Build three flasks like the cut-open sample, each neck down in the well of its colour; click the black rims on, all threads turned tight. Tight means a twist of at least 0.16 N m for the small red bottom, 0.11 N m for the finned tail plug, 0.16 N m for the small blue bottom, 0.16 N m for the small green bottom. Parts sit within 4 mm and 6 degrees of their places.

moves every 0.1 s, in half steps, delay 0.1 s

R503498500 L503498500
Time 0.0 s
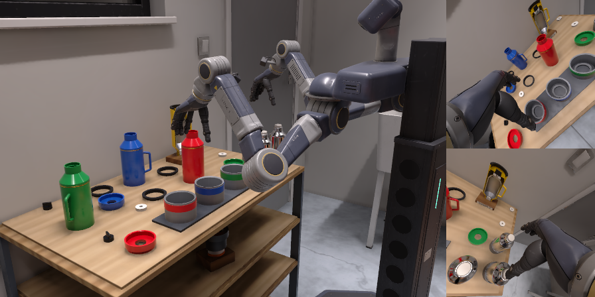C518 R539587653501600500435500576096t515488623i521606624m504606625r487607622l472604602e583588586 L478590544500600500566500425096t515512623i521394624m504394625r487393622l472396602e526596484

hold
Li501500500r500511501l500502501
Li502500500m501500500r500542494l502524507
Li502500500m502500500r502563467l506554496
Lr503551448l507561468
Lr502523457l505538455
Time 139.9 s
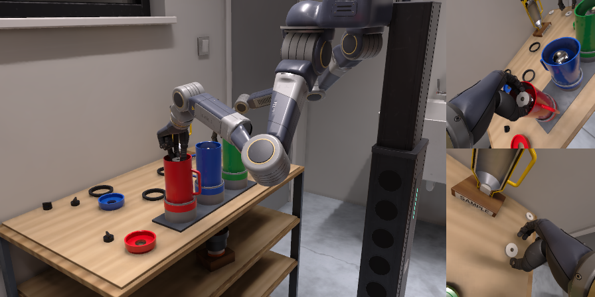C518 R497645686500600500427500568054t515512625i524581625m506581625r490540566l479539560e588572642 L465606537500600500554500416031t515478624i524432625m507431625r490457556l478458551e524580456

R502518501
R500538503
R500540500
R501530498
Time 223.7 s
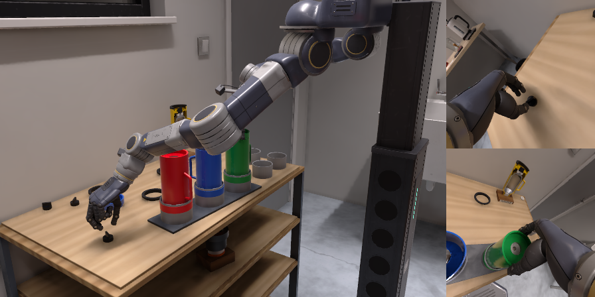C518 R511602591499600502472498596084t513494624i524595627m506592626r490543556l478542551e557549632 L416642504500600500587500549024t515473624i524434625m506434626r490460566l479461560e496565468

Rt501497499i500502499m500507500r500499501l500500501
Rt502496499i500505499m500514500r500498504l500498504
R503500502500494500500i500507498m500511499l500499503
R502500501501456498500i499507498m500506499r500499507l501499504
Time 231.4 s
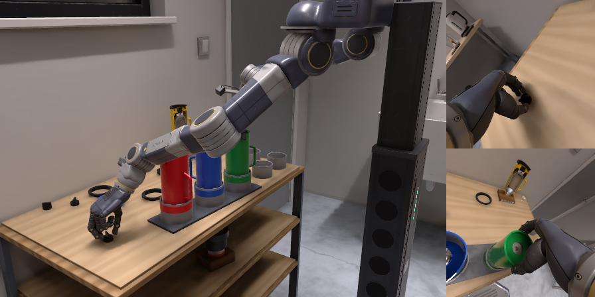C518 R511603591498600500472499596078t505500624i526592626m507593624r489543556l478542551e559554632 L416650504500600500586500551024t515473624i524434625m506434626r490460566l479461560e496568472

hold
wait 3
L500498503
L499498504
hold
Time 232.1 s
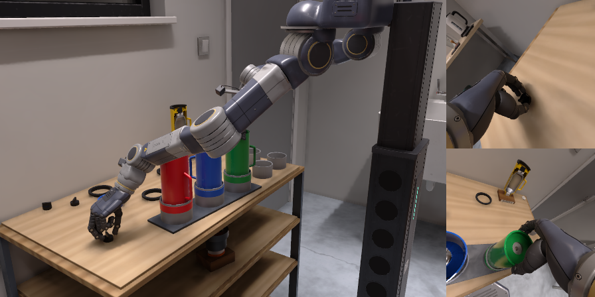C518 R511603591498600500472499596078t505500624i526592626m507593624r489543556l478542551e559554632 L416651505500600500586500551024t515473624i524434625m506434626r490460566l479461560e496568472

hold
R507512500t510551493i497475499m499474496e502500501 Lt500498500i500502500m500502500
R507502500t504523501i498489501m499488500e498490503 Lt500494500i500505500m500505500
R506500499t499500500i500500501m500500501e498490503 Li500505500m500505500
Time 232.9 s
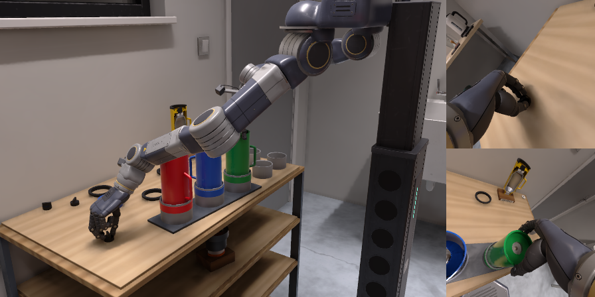C518 R511602591499600499472500596085t506496624i526595626m507596625r489543556l478542551e558552632 L416651505500600500586500551013t515468625i524441626m506438626r490460566l479461560e496568472

R502496501t506493499i499510498m499511500r500498506l501497503 Lt500501500i500506500
R502470501t507495499m499507500r500500505l501498504e491464509 Li500506500
R503438502497498500500t506498500i499502499r500500504l501499506e487430515 Lt501488497i499505498m500504499r500500499l500500499
R509422509491488499500t504499500e501406533 Lt502479493i498508496m500509497r500500497l500500497
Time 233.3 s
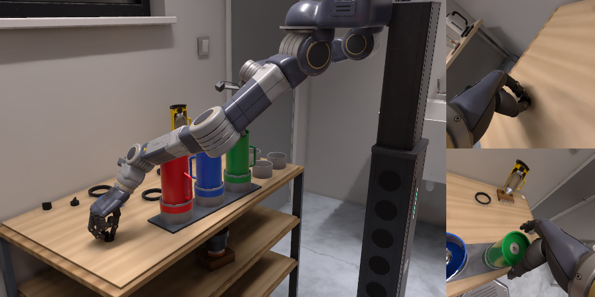C518 R511600591499600499472501596096t511489623i525605624m507607625r490541560l478540554e557549633 L416651505500600500586500551012t515469625i524446626m506437625r490460566l479461560e496568472

R516418516483478496500r500500502l500500504e526394553 Lt503472489i497511493m500511495
R528420532482472494500r500500502e556390567 Lt504472488i496514493m500509496r500500497l501500497e498500503
R539424545482470497500e584400572 Lt505476490i496513494m499506497r500500497l501499497
R549434555486468500500r500500502e607436574 Lt505481493i496511496m499503499r500500497
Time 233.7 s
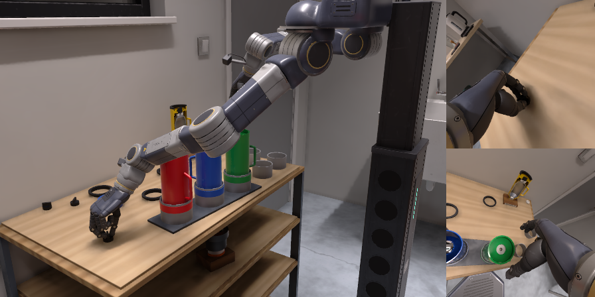C518 R516580596503599487456513589096t515488623i524606624m506607625r490541564l478540559e563526644 L416651505500600500586500551006t512465624i525444626m506443623r490460563l479461556e496568472

R558446563487468501500e627472570 L504494498r500500497l500500498
R561458570489468502500e641500564 L506464499500500503500r500500497l500500498
R563468574492466504500r500499501e650516548 L505430503501500506500l500500498
R567478575497466505500e652536532 L510410507501500508500r500499498l500499498
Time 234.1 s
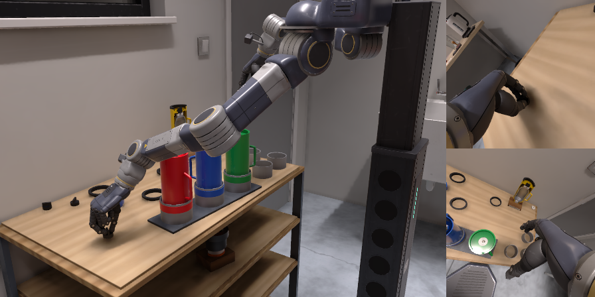C518 R528569610506598479435520574096t515488623i524606624m506607625r490541565l478540559e590518658 L416645505499600500586501551006t513464624i524443626m506443623r491460559l479460553e496567470

R569484579501468506500e652554514 L516404512503500510500t504481492i498513494m500504498
R568492580503468507500e648552495 L523404519504500508500t505478491i497515494m500505497r499499498l500499499
R566498579505468506500e644550477 L530408526503502507500t505475490i497516494m500507497r499499499l500499499e499470477
R568506577510468507500e633552462 L536414533501504506500t505474489i496516493m500507497e497470483
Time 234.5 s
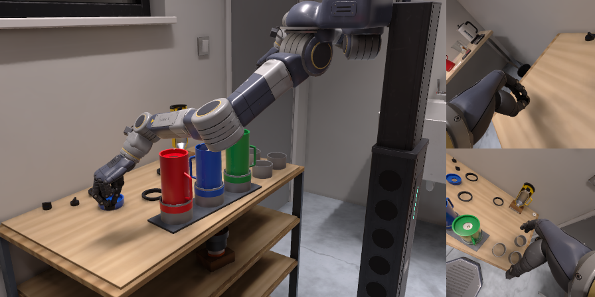C518 R543566627506598481418516555096t515488623i524606624m506607625r490540566l478540559e625527662 L420624509492600503586506551006t513464624i524443626m506443623r490459557l479459552e498561462

R566512576513468506500e619552450 L542420537499504504500r500498499e495476489
R564518575515468506500e602552443 L551426539499504502500e492480494
R563520574515470506500e584548440 L554428541500504500500e488478499
R554522563517476504500e563542446 L562434544500506497500e487480505
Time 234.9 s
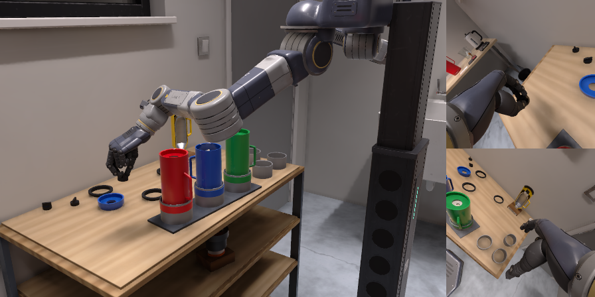C518 R557569644504600492407507535096t515488623i524606624m506607625r490540566l478540559e651539651 L430607517489599503587509548006t512464624i524443626m506444623r490457556l478458551e497555459

R540520548515480503500e541532460 L566440545498506496500e482482512
R521512525509488501500 L569446544499506494500e480484518
L574452545499508492500e479486519
L578462543497508490500e476488527
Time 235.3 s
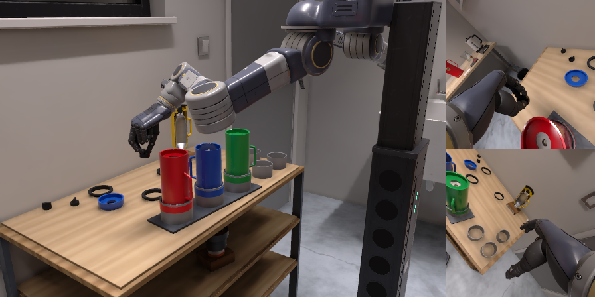C518 R564572653502600500403502524096t515488623i524606624m506607625r490540566l478540559e662546641 L443595526491600502589507544006t512464624i523443626m506444623r490457556l478458551e494551461

L580474540497508490500
L567498530497508490500
L547522521497506490500
L525520510
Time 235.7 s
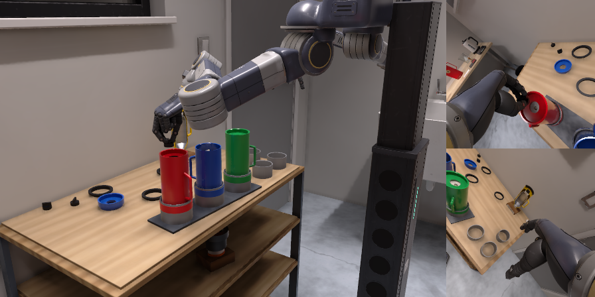C518 R564572653502600500403502524096t515488623i524606624m506607625r490540566l478540559e662546642 L460590534498600500592502538006t512464624i523443626m506444623r490457556l478458551e490550466

L509508501
L501502498501500498500
L501500498
hold
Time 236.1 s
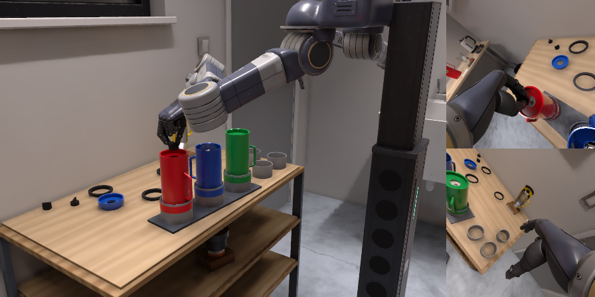C518 R564572653502600500403502524096t515488623i524606624m506607625r490540566l478540559e661546642 L462592535500600500593500538006t512464624i523443626m506444623r490457556l478458551e490552468

hold
hold
L500516497
L501530496
L501530496e505506496
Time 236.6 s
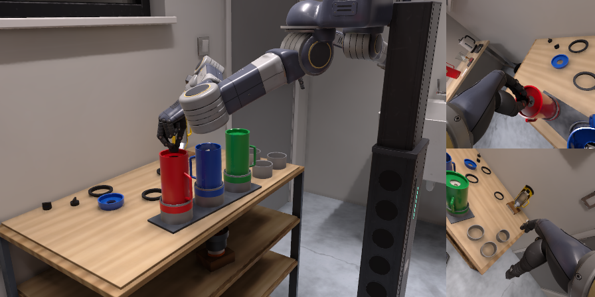C518 R564572653502600500403502524096t515488623i524606624m506607625r490540566l478540559e661546642 L462595535500600500593500538006t512464624i523443626m506444623r490457556l478458551e490553467

L501522498
L501516498
L501512498500508500500
L501508498500546500500
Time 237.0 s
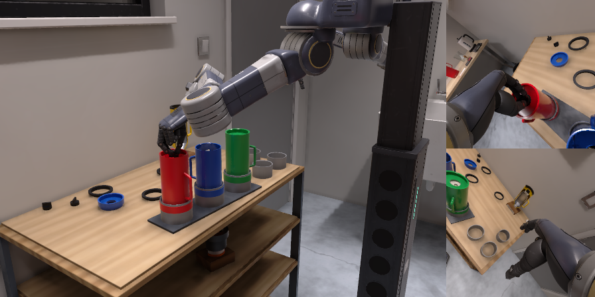C518 R564572653502600500403502524096t515488623i524606624m506607625r490540566l478540559e661546642 L462599535500600500593500538005t512464624i523443626m506445622r490457556l478458551e491555467

L502506497500586500500e545460416
L505504493498604499500t505476490i497516494m500506499
L503504492501606498500e559436417
L502506494501596498500
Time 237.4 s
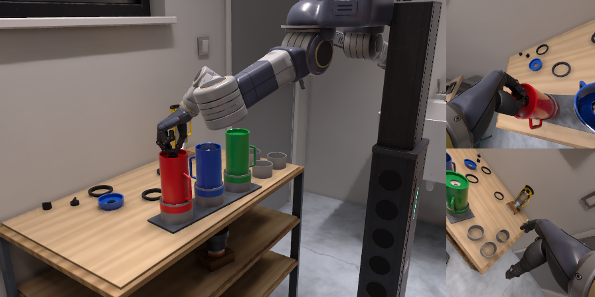C518 R564572653502600500403502524096t515488623i524606624m506607625r490540566l478540559e662546641 L462600535500600499597500474001t513460623i523444626m506445622r490457556l478458551e499547453

L500506497500584500500e524430466
L500506497500576500500e507418483
L499506494501568498500
L497506493501562498500
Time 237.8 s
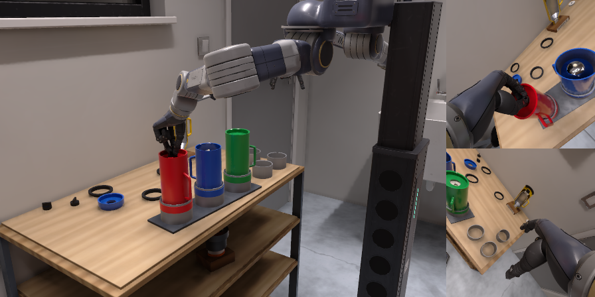C518 R564572653502600500403502524096t515488623i524606624m506607625r490540566l478540559e661546642 L462600535500600498563499422001t514461623i523445626m506445622r490457556l478458551e504530444

L499506494500560500500i497516493m499507497
L499506494500564500500e494530505
L500504497501572498500
L500504500501578498500
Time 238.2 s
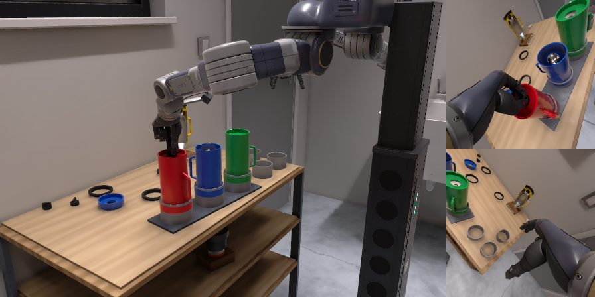C518 R564572653502600500403502524096t515488623i524606624m506607625r490540566l478540559e661546642 L462600535499600498521498402000t514461623i524445626m506445622r490457556l478458551e504529444

L501504498500588500500e461538541
L501504498500602500500
L503504500500608500500e437514575
L503504500500608500500e434498586
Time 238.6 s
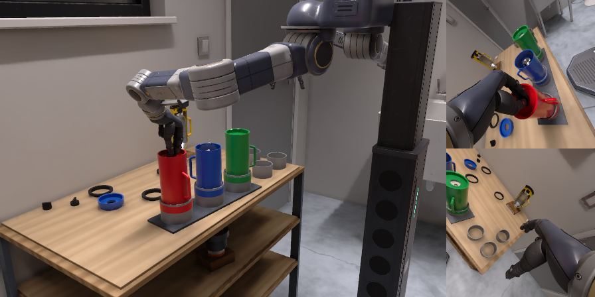C518 R564572653502600501403502524096t515488623i524606624m506607625r490540566l478540559e661546642 L462600535499600499453499412000t513461623i524445626m506445622r490457556l478458551e496538453

L500504500498610499500
L500504500498610499500e445486598
L501504498498608499500
L501504498498606499500e468482583
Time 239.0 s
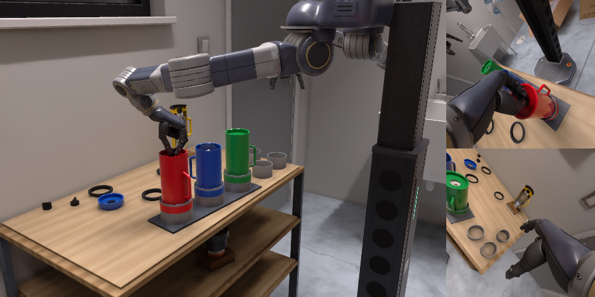C518 R564572653502600500403502524096t515488623i524606624m506607625r490540566l478540559e661546642 L462600535498600500403498475000t513461623i524445626m506445622r490457556l478458551e483536472

L503504500498572499500
L502504501500528500500
hold
L501504498500502500500
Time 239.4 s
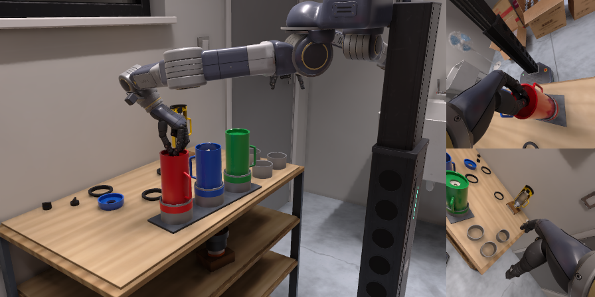C518 R564572654502600500403502524096t515488623i524606624m506607625r490540566l478540559e661546642 L462600535499600499401499516000t514461623i524445626m506445622r490457556l478458551e479533483

hold
hold
L502502501t502488495i498508497m500504498
L500500500t501500500i500501500m500501500
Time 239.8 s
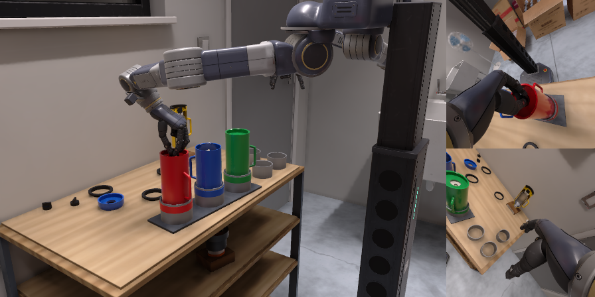C518 R564572653502600500403502524096t515488623i524606624m506607625r490540566l478540559e661546642 L462600535499600499401499517000t513461623i524445626m506445622r490457556l478458551e479533483

L501500498t500501500i500498500m500499500
Lt500502500i500497500m500497500
L503500500t500503500i500496500m500495501
L503496500t501506500i500491499m500492501r500501502l500501501
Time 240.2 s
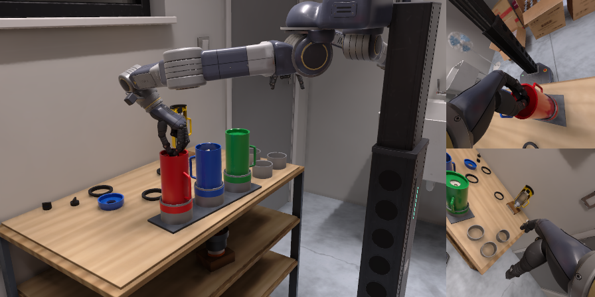C518 R564572653502600500403502524096t515488623i524606624m506607625r490540566l478540559e661546642 L462600535499600499401499517005t513463623i524443626m506444622r490457556l478458551e479533483

L503484500t501508501m500489503r500500504l501503503
L503472500500494500500t501505501i500495500r500501504l500502505
L503478500500456500500m500498501r500503504e508496471
L503492500502416501500m500502500r500502504l500500502e521506439
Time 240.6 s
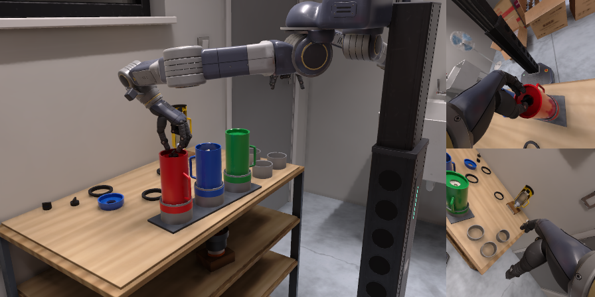C518 R564572653502600500403502524096t515488623i524606624m506607625r490540566l478540559e661546642 L462596535499600499401499511022t514471624i524435625m506433625r490458560l478461555e479532482

L502498497502400501500t501500500i500501500m500503500r500501505l501500502e535518419
L502500497503398500500e542516417
L501500498503398500500l500500502
L503500500502396501500r500500501l500500502e557506416
